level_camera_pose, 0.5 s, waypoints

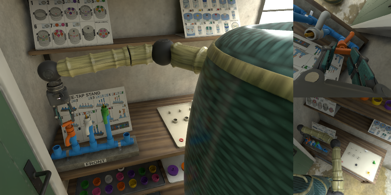R -396 442 626, 0 100 0, -87 0 -49, 40. Base. Camera 722, -2 48 88, 100 4 0
R401610406500600500413500451040 B500500500

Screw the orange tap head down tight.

R401610407500600500494500400040
